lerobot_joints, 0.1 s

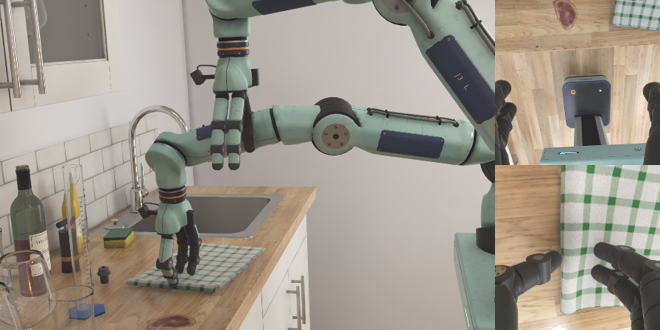R joints -23 79 -39 34 -16 90 81, 794 -90 949, 3 -13 -99, -14 -98 12, 36, tips 0 -30 177, 15 28 178, -15 28 178. L joints -31 33 -7 71 -46 103 85, 598 66 1253, 0 0 -100, 0 -100 0, 152, tips 0 92 177, 15 -91 178, -15 -91 178. Torso joints 577. Camera 280 1254 1451, 24 -95 -18, -97 -24 -5
{"right_j1.pos": -23.3, "right_j2.pos": 79.1, "right_j3.pos": -38.6, "right_j4.pos": 33.7, "right_j5.pos": -15.5, "right_j6.pos": 89.8, "right_j7.pos": 81.1, "right_grip.pos": 24, "right_thumb_x.pos": 0.0, "right_thumb_y.pos": -30.1, "right_thumb_z.pos": 176.5, "right_index_x.pos": 15.2, "right_index_y.pos": 28.5, "right_index_z.pos": 177.8, "right_middle_x.pos": -15.2, "right_middle_y.pos": 28.4, "right_middle_z.pos": 177.8, "left_j1.pos": -31.0, "left_j2.pos": 32.7, "left_j3.pos": -7.4, "left_j4.pos": 71.1, "left_j5.pos": -46.3, "left_j6.pos": 102.7, "left_j7.pos": 84.7, "left_grip.pos": 100, "left_thumb_x.pos": 0.0, "left_thumb_y.pos": 92.1, "left_thumb_z.pos": 176.6, "left_index_x.pos": 15.2, "left_index_y.pos": -90.6, "left_index_z.pos": 178.0, "left_middle_x.pos": -15.2, "left_middle_y.pos": -90.6, "left_middle_z.pos": 178.0, "t1.pos": 576.6}

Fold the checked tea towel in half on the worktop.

{"right_j1.pos": -23.2, "right_j2.pos": 79.3, "right_j3.pos": -38.5, "right_j4.pos": 33.7, "right_j5.pos": -15.4, "right_j6.pos": 89.4, "right_j7.pos": 81.2, "right_grip.pos": 24, "right_thumb_x.pos": 0.0, "right_thumb_y.pos": -30.0, "right_thumb_z.pos": 176.6, "right_index_x.pos": 15.2, "right_index_y.pos": 28.3, "right_index_z.pos": 177.8, "right_middle_x.pos": -15.2, "right_middle_y.pos": 28.3, "right_middle_z.pos": 177.8, "left_j1.pos": -31.0, "left_j2.pos": 32.7, "left_j3.pos": -7.4, "left_j4.pos": 71.1, "left_j5.pos": -46.3, "left_j6.pos": 102.7, "left_j7.pos": 84.7, "left_grip.pos": 100, "left_thumb_x.pos": 0.0, "left_thumb_y.pos": 92.1, "left_thumb_z.pos": 176.5, "left_index_x.pos": 15.2, "left_index_y.pos": -90.6, "left_index_z.pos": 178.0, "left_middle_x.pos": -15.2, "left_middle_y.pos": -90.6, "left_middle_z.pos": 178.0, "t1.pos": 576.7}
